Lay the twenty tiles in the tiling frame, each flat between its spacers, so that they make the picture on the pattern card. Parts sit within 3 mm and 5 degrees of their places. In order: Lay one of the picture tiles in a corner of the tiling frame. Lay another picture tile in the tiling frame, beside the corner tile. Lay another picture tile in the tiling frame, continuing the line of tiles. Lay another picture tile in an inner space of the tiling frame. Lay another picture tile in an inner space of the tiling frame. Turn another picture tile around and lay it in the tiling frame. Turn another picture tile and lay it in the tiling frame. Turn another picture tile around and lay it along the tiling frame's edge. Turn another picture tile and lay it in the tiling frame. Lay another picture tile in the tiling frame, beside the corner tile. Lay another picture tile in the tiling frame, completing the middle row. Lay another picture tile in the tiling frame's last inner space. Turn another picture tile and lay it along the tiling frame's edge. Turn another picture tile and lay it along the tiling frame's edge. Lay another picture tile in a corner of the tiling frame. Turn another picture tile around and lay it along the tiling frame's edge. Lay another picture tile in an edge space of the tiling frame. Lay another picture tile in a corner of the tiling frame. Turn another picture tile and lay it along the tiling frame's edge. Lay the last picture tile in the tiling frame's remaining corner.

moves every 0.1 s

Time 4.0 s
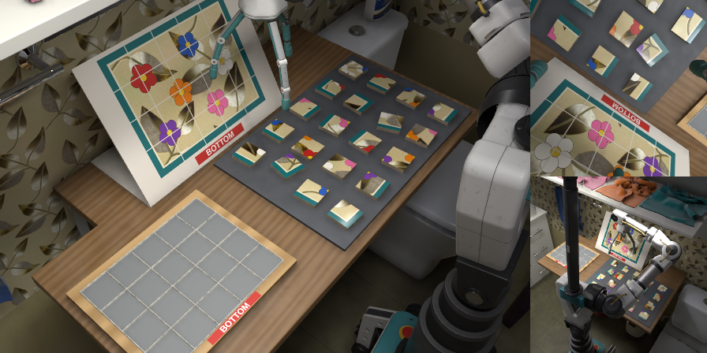C548 R498669467500600500445500416175t500404700i583548700m417548700e574612516

R500499498
R500503499t500506500i495497500m505497500
R500510499t500512500i490494500m510494500
R501522499t500512500i490494500m510494500
R501536498t500511500i491495500m509495500
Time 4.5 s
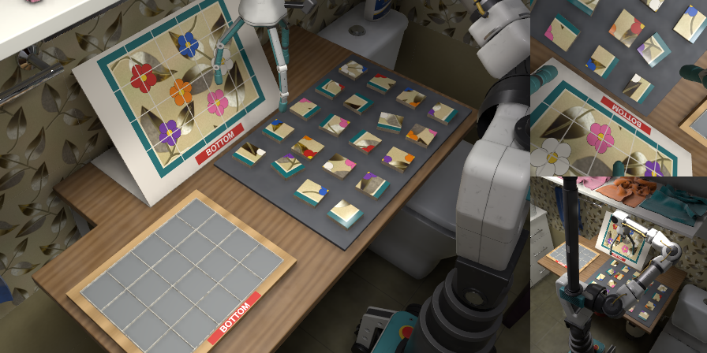C548 R498674467500600500445500416154t500417700i572542700m428542700e574614517

R501539498t500511500i490495500m510495500
R500532498t500511500i491495500m509495500e499516507
R500519498t500511500i491495500m509495500e500509504
Rt500511500i491494500m509494500e501503502
Rt500511500i491494500m509494500
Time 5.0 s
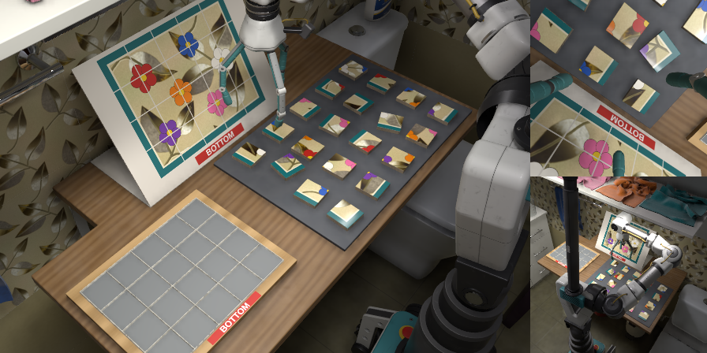C548 R498685467500600500445500416118t500436700i557533700m443533700e573619519

Rt500511500i490494500m510494500
R501499499t500511500i490495500m510495500
Rt500511500i490495500m510495500
Rt500512500i490494500m510494500
Rt500510500i490494500m510494500
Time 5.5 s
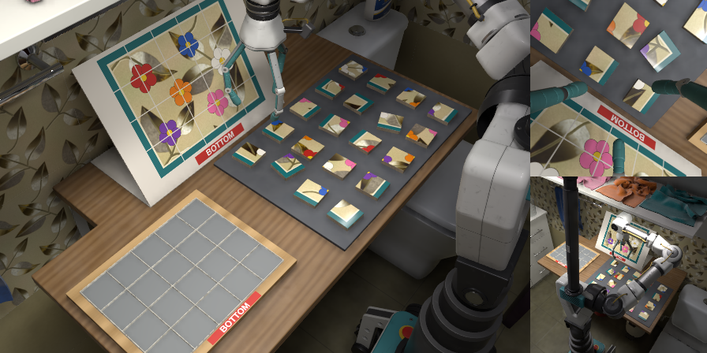C548 R498685467500600500445500416082t500455700i541524700m459524700e573619519

R500498498t500505500i496497500m504497500
R500498497t500503500i496498500m504498500
Rt500509498i489494498m511494498
Rt500501500i498499500m502499500
hold
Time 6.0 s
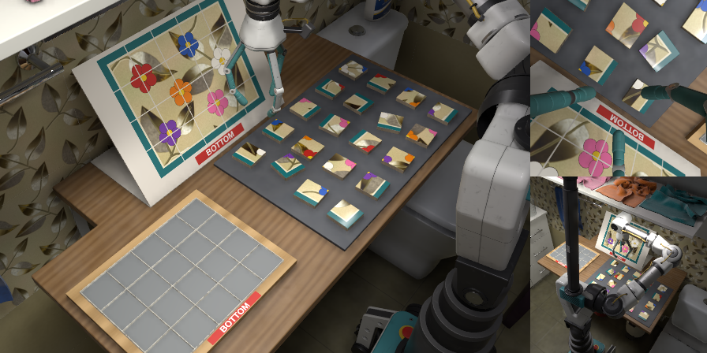C548 R498685467500600500445500416064t500461699i533519699m467519699e573619519

R501499499
Rt500499500
hold
B497506500
B493514500
R500498495501500500500 B488524500
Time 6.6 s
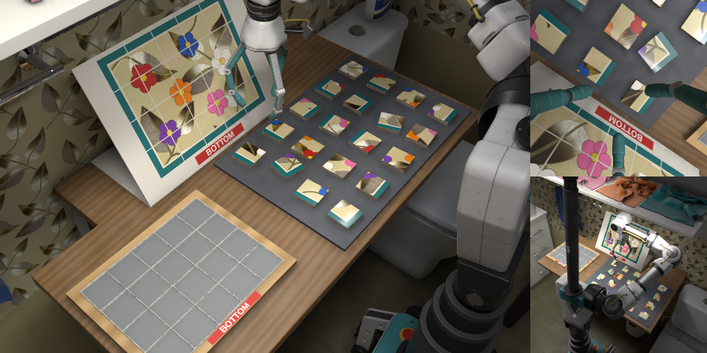C548 R499685465500600499445499417070t500459700i536521700m464521700e573619516

R498498493 B484533500
B480542500
B477548500
B474553500
B472556501
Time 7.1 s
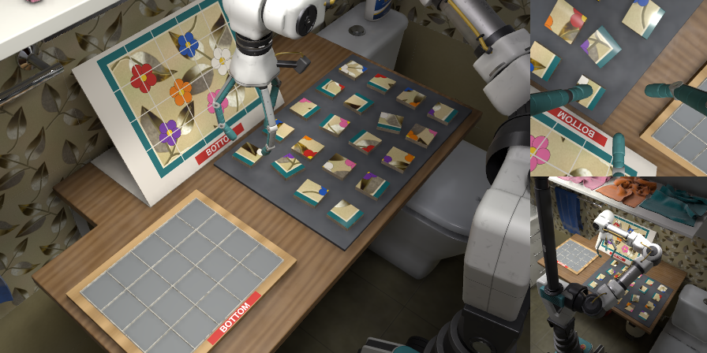C548 R494685438500600500445500416070t500459700i536521700m464521700e568618489

B471559501
B471560500
B471559500
R501499500 B472557500
B473553500
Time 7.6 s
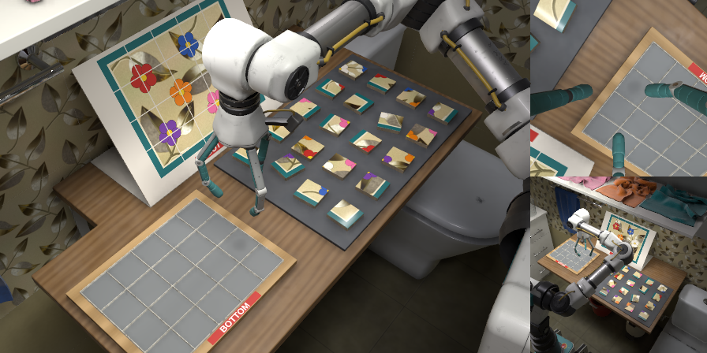C548 R490685402500600500445500416070t500459700i536521700m464521700e564619455

B476548500
B479542501
B483535501
B488526500
B492516500
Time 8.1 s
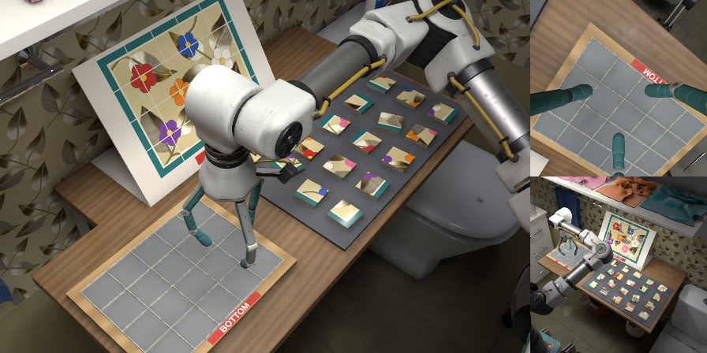C548 R487685378500600501445501416070t500459700i536521700m464521700e562619432

B496507500
hold
hold
hold
hold
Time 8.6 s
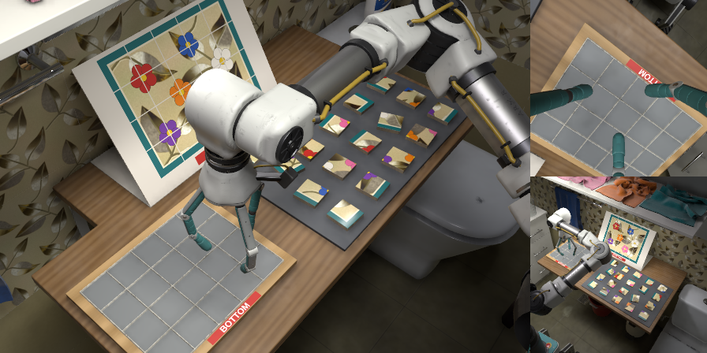C548 R487685378500600500445500416070t500459700i536521700m464521700e562619430

hold
hold
hold
hold
hold
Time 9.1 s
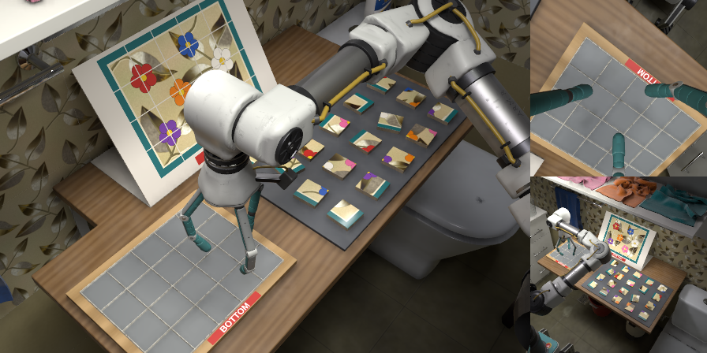C548 R487685377500600500445500416070t500459700i536521700m464521700e561619429

R503500505
R506501514
R513502531500501500500
R518504546
R524505561500501500500e544514527
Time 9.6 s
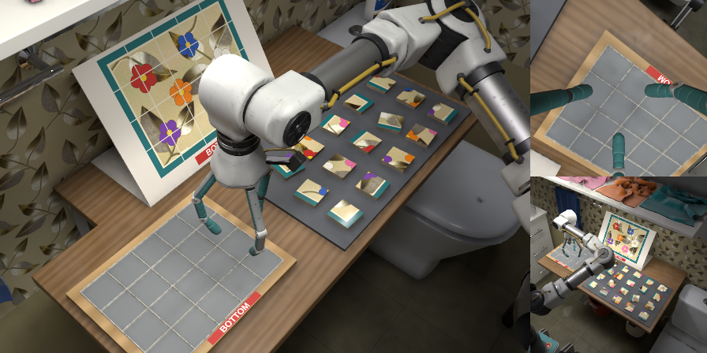C548 R491686389500600500445500417070t500459700i536521700m464521700e568621434

R528506570500501500500e551515527
R530506575501502500500e552517525
R531507577e552520522
R530508577e549520518
R531508577501502500500e547518515
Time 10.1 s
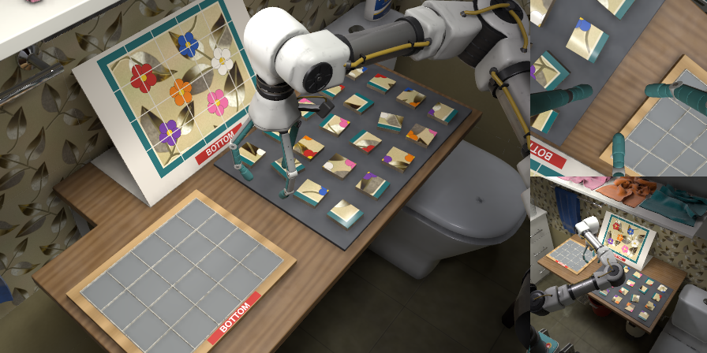C548 R504690422500600500443500418070t500459700i536521700m464521700e591629445

R531508577e544516511
R530507578501502500500
R530508577
R530509577501502499500
R531509577e524513503
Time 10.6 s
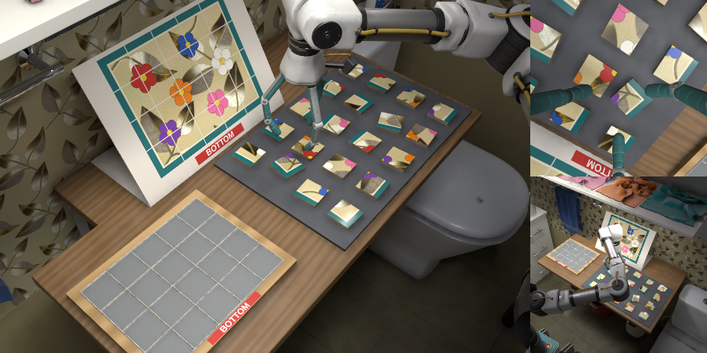C548 R518694457500600500441500419070t500459700i536521700m464521700e607636448

R531509577501502500500e519510502
R531509577e515507501
R530510577501502500500
R530511578
R530512576
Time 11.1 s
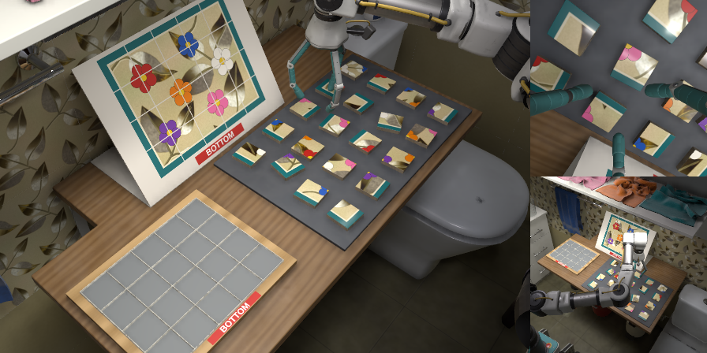C548 R531699491500600499439499421070t500459700i536521700m464521700e613639449

R527512568502501500500
R523511558e485503500
R517510542502501500500
R511507527
R506503513
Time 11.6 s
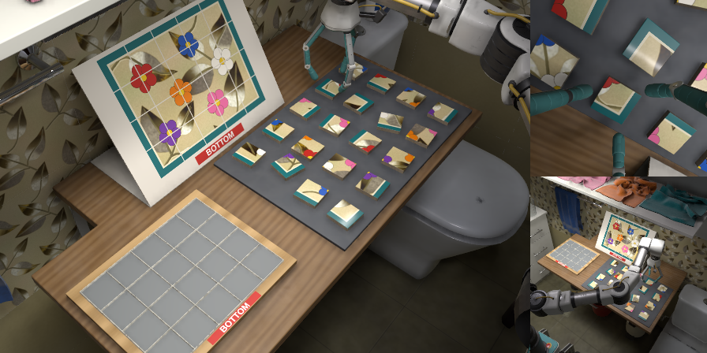C548 R540704512500600500438500421070t500459700i536521700m464521700e608641449

hold
hold
R500499498
hold
hold
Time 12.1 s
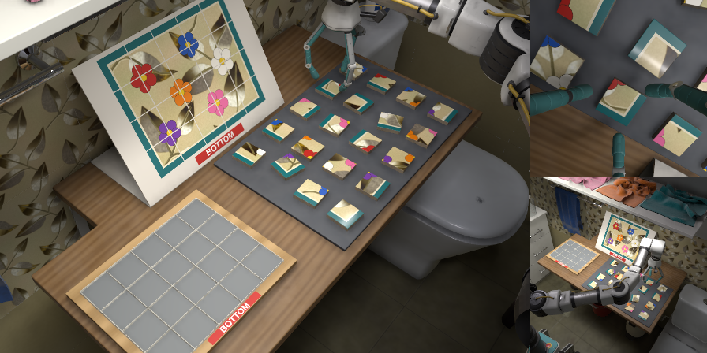C548 R540704513500600500438500421070t500459700i536521700m464521700e608641449

hold
hold
R500498497
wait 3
R498501497500502500500
R495504497500503500500
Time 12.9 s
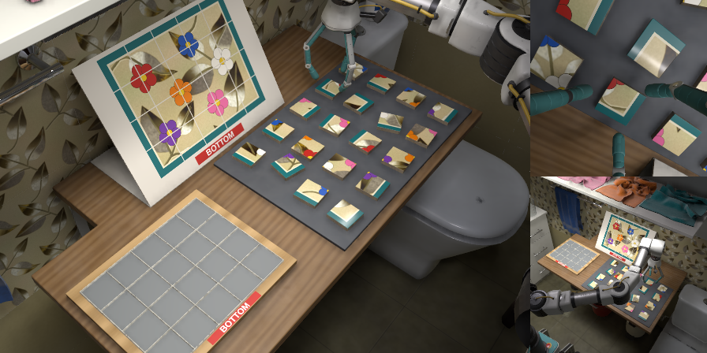C548 R540705513500600500438500422070t500459700i536521700m464521700e608641449

R495508497499503500500
R497511497
R500513498
R501512498
R501509498
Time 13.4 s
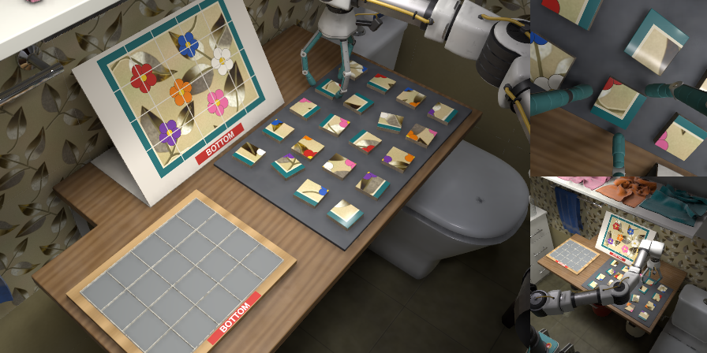C548 R539710512500600499436500423070t500459700i536521700m464521700e607643449

R500505498t500503500i497498500m503498500
R500502498t500505500i495497500m505497500
Rt500505500
Rt500505500i495497500m505497500
Rt500505500i495497500m501500500
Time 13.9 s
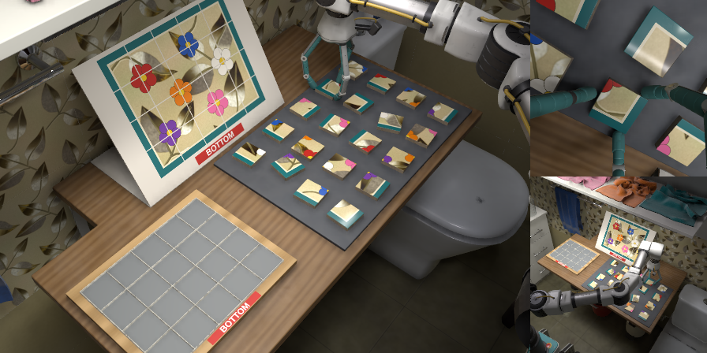C548 R539712512500600499436500423059t500465700i531518700m468518700e607644449

Rt500505500i499500500
Rt500505500
Rt500503499i495497499m506497499
Ri493495498m507496498
R499494496t500502499i492495498
R497487494t500503500i493497499m506497499
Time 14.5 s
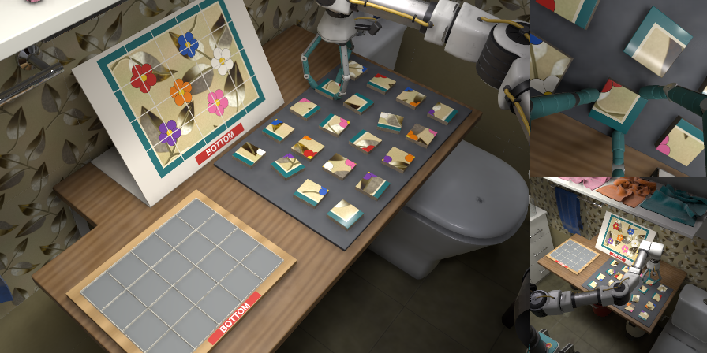C548 R538711512500600499436500423055t500468699i530516699m469517699e607644449

R488477482i493498499
R475470464t500504499
R462471447501500500500e493488498
R454479437e488490498
R451488432e482492498
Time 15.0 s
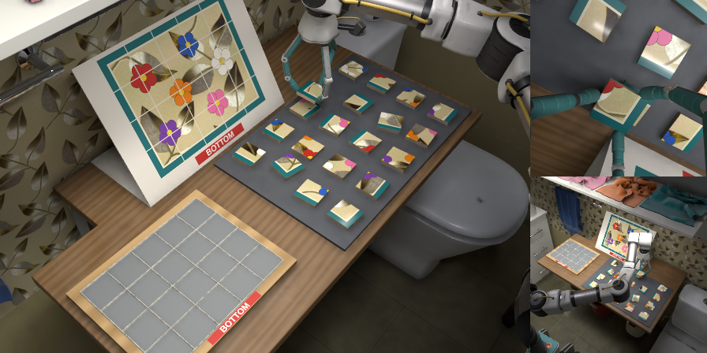C548 R525701495500600501436501424054t500470699i530517700m469517700e606640449

R450495431e477494497
R449497431t500501500m507499499
R449498431i494498499m506498499
R449499430
R449499431t500501500e460494491
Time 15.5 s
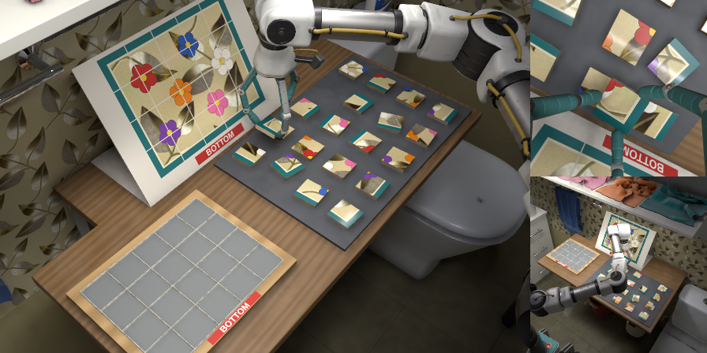C548 R502701465500600501435501424052t500471699i530515700m469516700e594637447

R449499431
R449498431
R449498431e451497483
R449499431e449495479
R449498431e448495475
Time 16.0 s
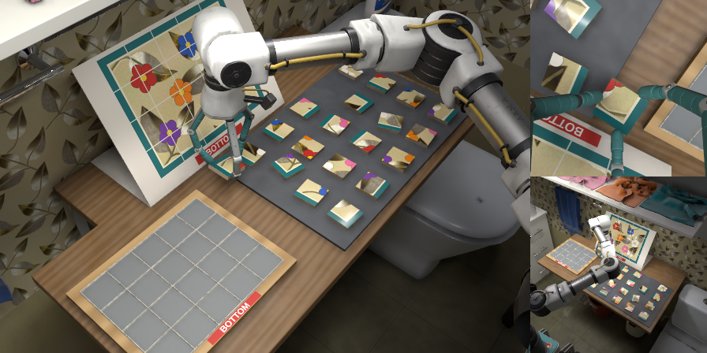C548 R479701436500600501436501424052t500472699i530515700m469516700e573634440

R449498431e447497471
R450498430e446499467
R450499431e445499462
R449499431e446500457
R449499431e446501451
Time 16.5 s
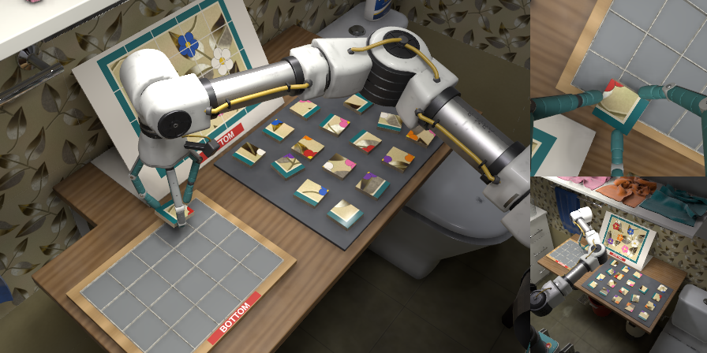C548 R456701407501600500435501424052t500472699i530515700m469516700e549633425

R449500431e446504445
R450502431e448505439
R453503435e453506436
R458504442501501501500
R467505454
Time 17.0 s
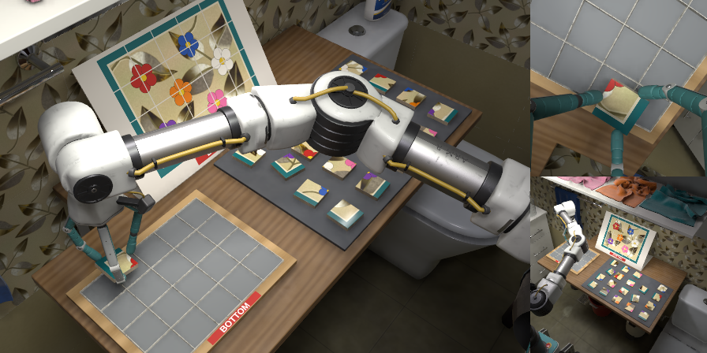C548 R435702380501600501435501424052t500472699i530515700m469516700e527634399

R477507467
R487505481500500501500
R495502491
hold
hold
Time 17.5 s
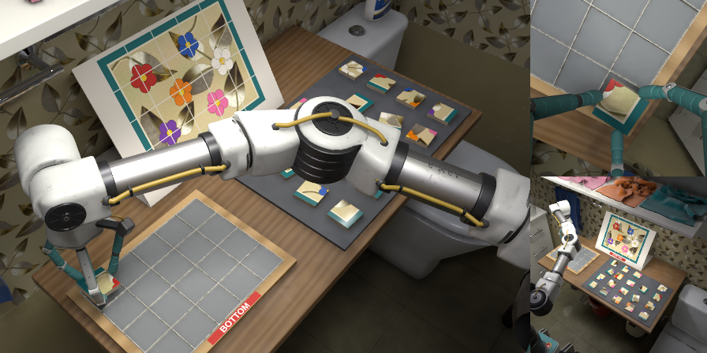C548 R430704373500600501435501424052t500472699i530515700m469516700e521637388

hold
R501499499
hold
R501500500
hold
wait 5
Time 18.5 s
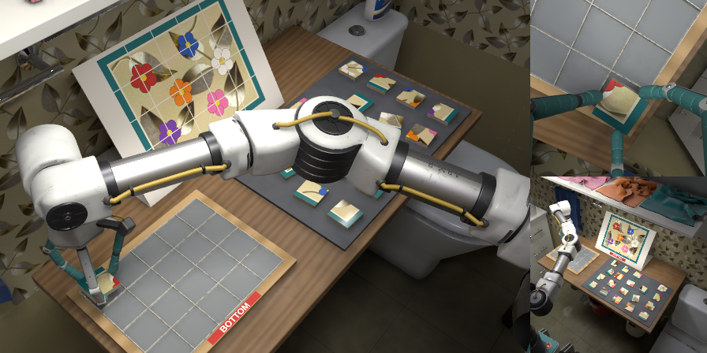C548 R430705374500600501435500424052t500472699i530515700m469516700e521637389

R501500497505500496500
R500501496509500493500
R499503493513500490500t500499500i495499499
R500504494511501492500
R502506495
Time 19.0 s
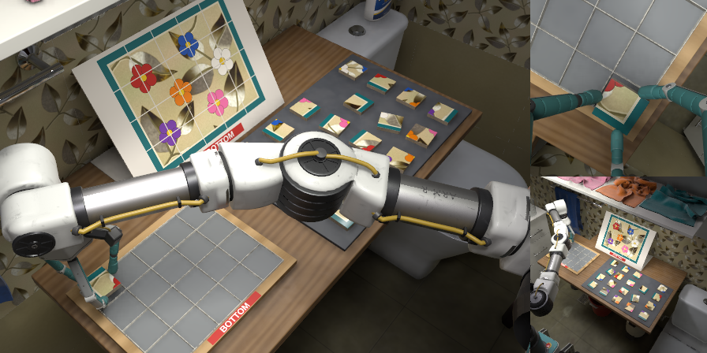C548 R430706373508599510435513425052t500472699i530515700m469516700e515640370

R503507499m505499499
R503508501
R503507500
hold
R503500499t500498500i496500499m504500499
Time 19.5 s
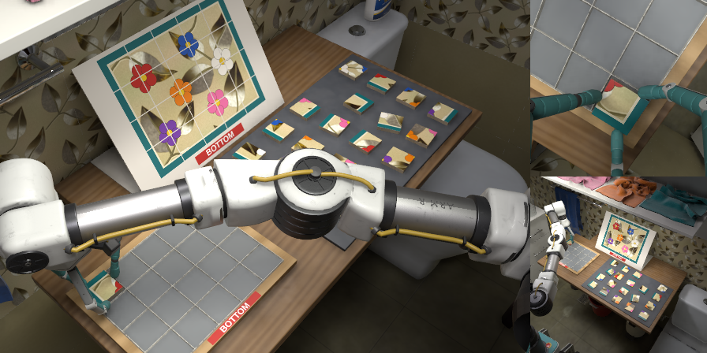C548 R430709373511598514435518426052t500471699i530515699m468516699e515642368

R503498499t500493501i501503500m500502500
R503497499t500489501i505505500m497504500
Rt500490500i506505500m497504500
Rt500495500m497503500
R502499499i502501500
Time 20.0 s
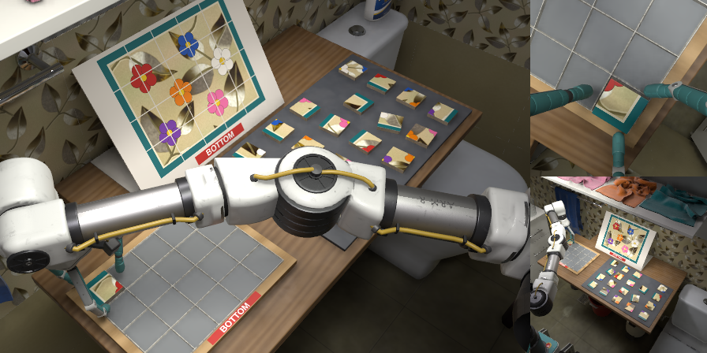C548 R430708373511598514435518426068t500459699i535520699m465520699e515642369

hold
hold
hold
hold
R503492499
R504486500
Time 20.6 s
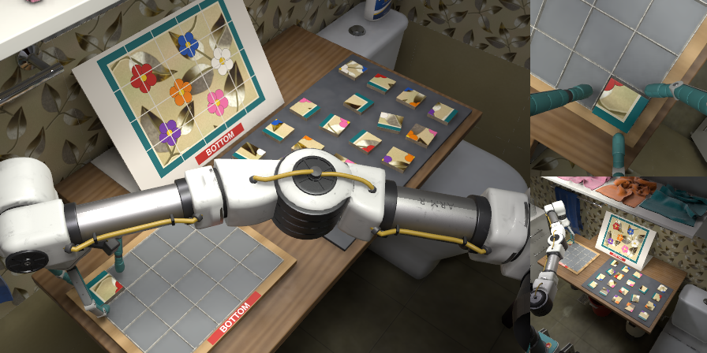C548 R430708373511598514435518426069t500459700i536520699m464520699e515642368

R508482503
R515484508e508484532
R524487518
R534490525499500500500
R545492532498500501500
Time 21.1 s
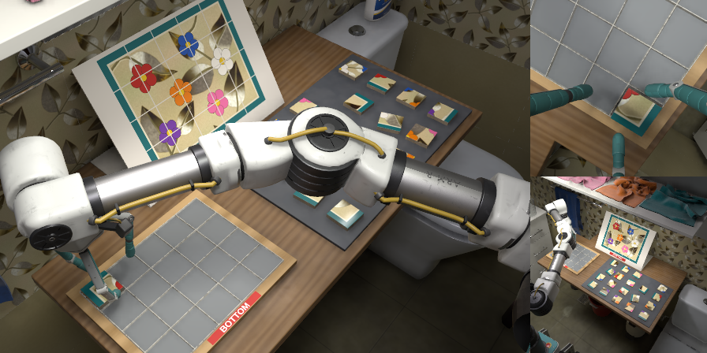C548 R436702378511598514435518426069t500459700i536520699m464520699e520634385

R555494539497500501500e544486583
R563495545497500501500e553488582
R567497548497501501500e558490575
R567498549497501501500
R567499549
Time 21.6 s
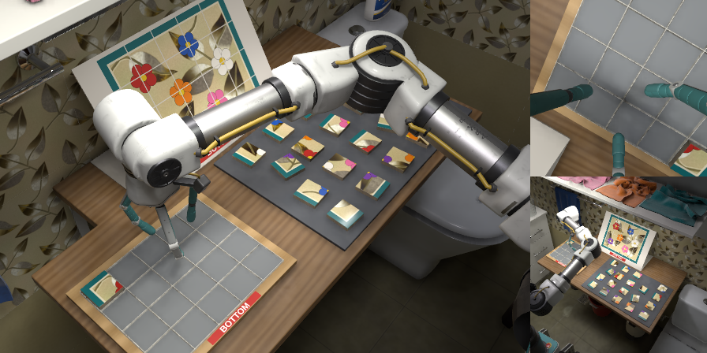C548 R462701398507599511434513426069t500459700i536520699m464520699e544629420

R566499548498500501500
R566499548498500501500e569503547
R566498548498500501500
R566498549498501500500
R566499549498501500500
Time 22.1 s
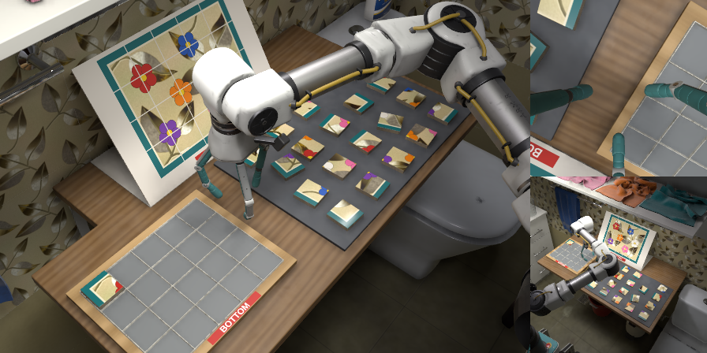C548 R491701419505600508434509425069t500459700i536520699m464520699e575630440

R565499549498501500500e574511524
R566499548498500501500e575511518
R566499548498500501500
R566499548498500501500
R565499549498501501500
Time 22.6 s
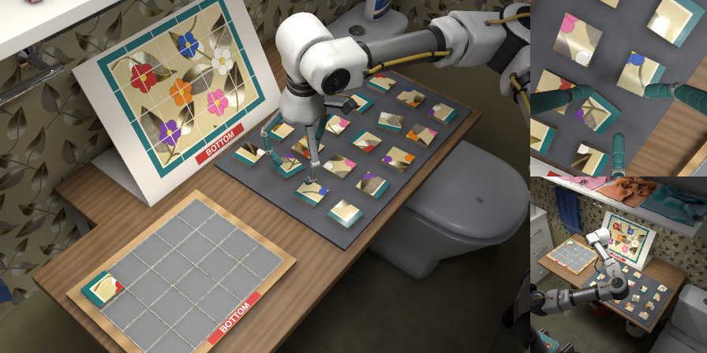C548 R520701440503600504433505426069t500459700i536520699m464520699e609636448

R565500549498501501500
R566502548e565519494
R562503546498500500500e558516492
R555503541499500500500
R543505532499500501500
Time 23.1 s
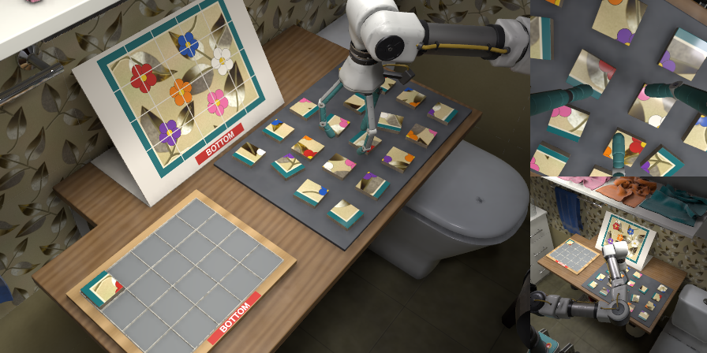C548 R547702461501600501433501426069t500459700i536520699m464520699e636644445

R530506521
R519505512
hold
hold
hold
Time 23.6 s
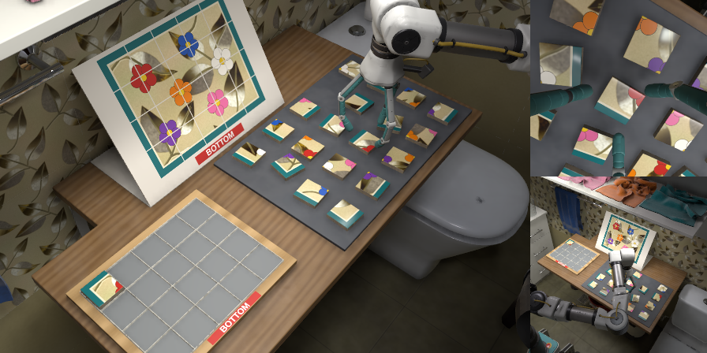C548 R556704467500600501433500426069t500459700i536520699m464520699e643647443

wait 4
R499498498
hold
hold
hold
R499506499500501500500
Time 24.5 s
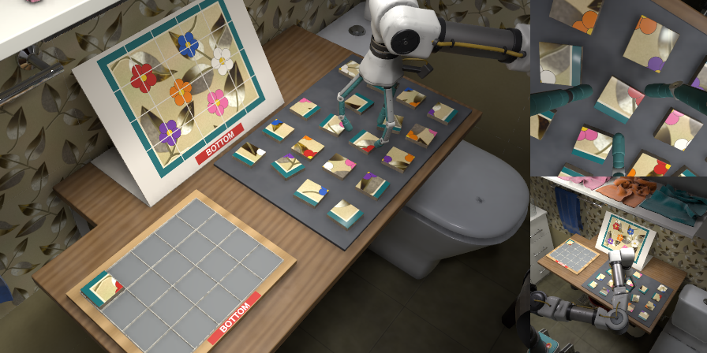C548 R555704467500600501433501426069t500459700i536520699m464520699e643647443

R497514499499502500500
R497518499
R499516499
R500511498
Rt500503500i498499500m502499500
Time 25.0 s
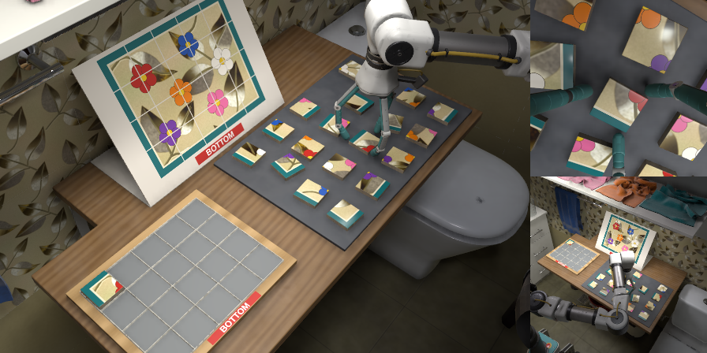C548 R554711467500600500431500427069t500459700i536520699m464520699e643648444

R500502498t500505500i496498500m504498500
R501501499t500505500i496498500
Rt500505500i496498500m504498500
Rt500505500i496498500m504497500
Rt500505500i496498500m504497500
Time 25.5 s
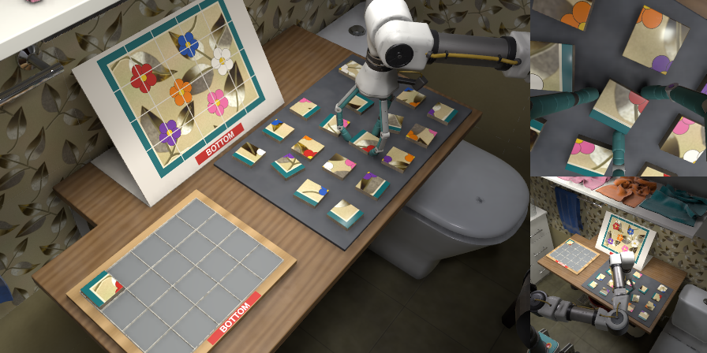C548 R555712467500600500432500427057t500468700i531518699m469518700e643648443

Rt500505500i501500500m499500500
Rt500501500i498499500m502499500
Rt500503499i494497499m506497499
R498494497m507497499
R495487495t500503499
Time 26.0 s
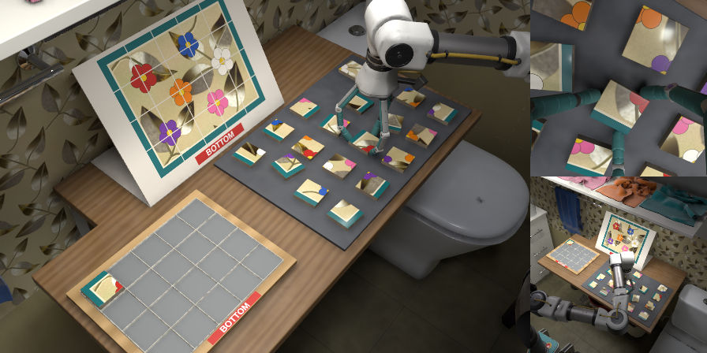C548 R554711467500600500431500427055t500470699i531517700m469517700e643648443

R484477486
R467470474
R450470462501499500500e457479510
R440478454e447477510
R436487451500499500500e442479508
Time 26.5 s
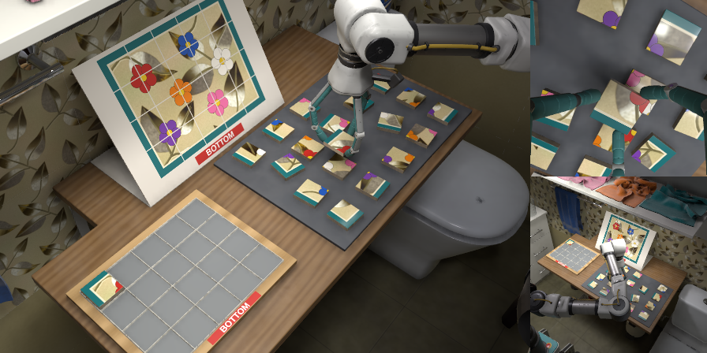C548 R537701454500600501432501427054t500470699i531517700m469517700e630642447

R435495450e438484505
R434498450e437486502
R434498449500499501500e434485497
R435498449
R435498449500499501500
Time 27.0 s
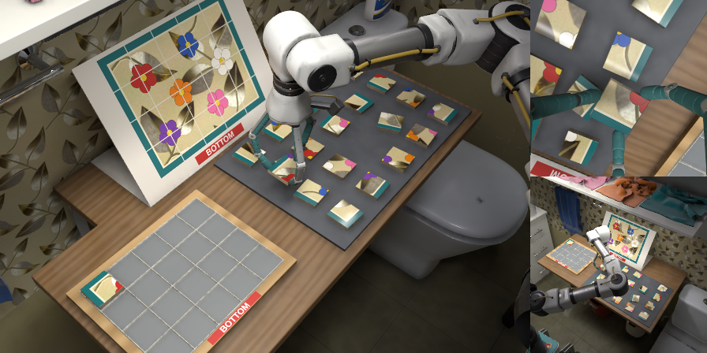C548 R507700433501600501433501426054t500470699i531517700m469517700e601634447

R435499449
R435499450500499500500e430492479
R434499450e431493474
R434498450500499501500e432494469
R435499449e434498465
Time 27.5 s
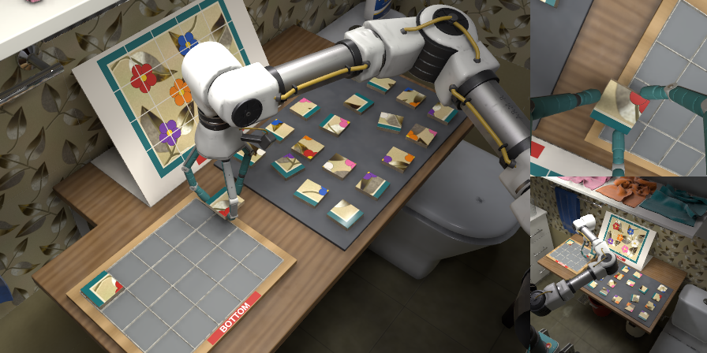C548 R478701412501600500434501425054t500470699i531517700m469517700e569630438

R435499449500499501500e435502460
R435501449500499501500e438503455
R435502450e439505449
R439503453e443507446
R446504457501499501500e451510447
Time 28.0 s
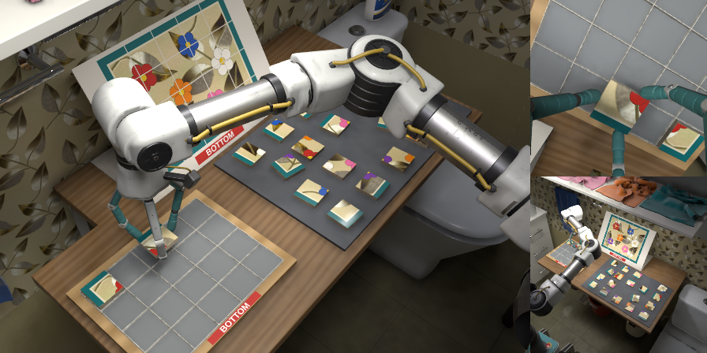C548 R450702392501600500434501424054t500470699i531517700m469517700e541631417

R457506466e462510454
R470507476
R483505486
hold
hold
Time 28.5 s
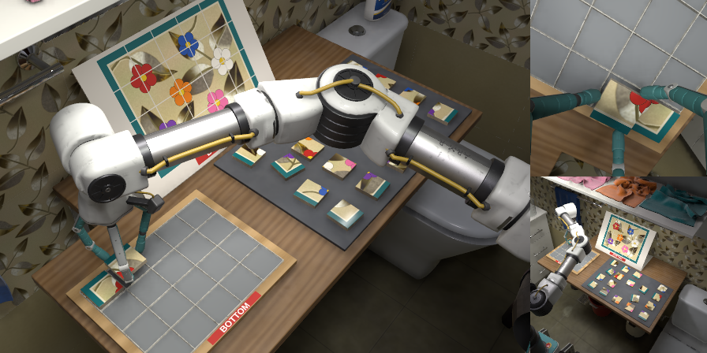C548 R439704384501600501435501424054t500470699i531517700m469517700e529634403

R500499499500500501500
hold
hold
R501506499
R501513499
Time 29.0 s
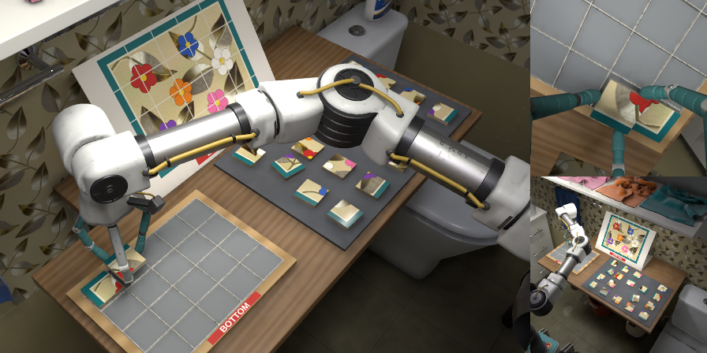C548 R439706384500600500435500424054t500470699i531517700m469517700e530634404

R501516499t500502500i494499499m505497499
R501513499
R501507499
R501504499t500501500i496498499m504498499
R501500499i499499500m501500500
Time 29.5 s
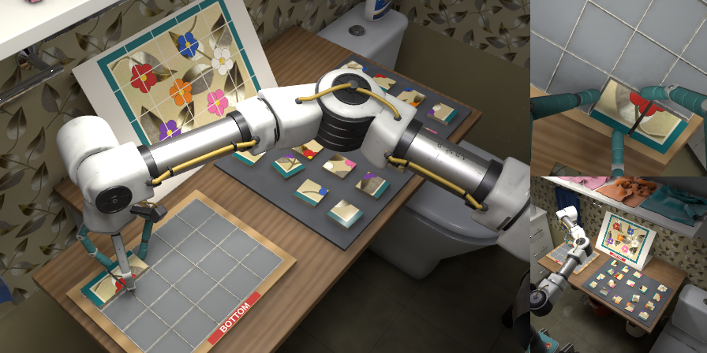C548 R439710384500600500435500424055t500470699i531518699m469517700e529637405

R500498499t500499500i501500500m500501500
Rt500499500i501501500m499501500
Rt500498500i502501500m498501500
R501498498t500497500i502502500m498501500
Rt500492500i505503500m495503500
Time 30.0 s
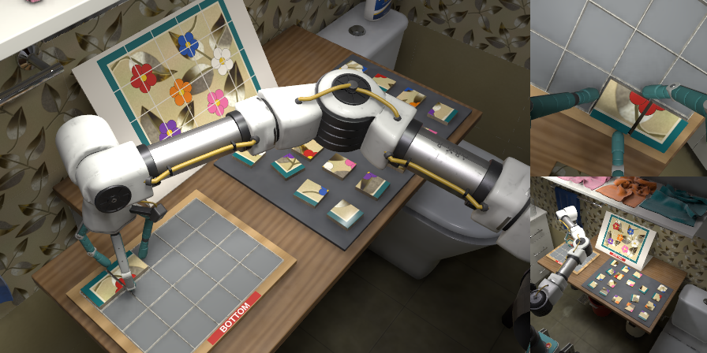C548 R439710384500600500435500424061t500467699i533519700m466518700e529637405

Rt500492500i504502500m497502500
Rt500494500i502501500m499501500
hold
hold
R501499499
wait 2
R501492499
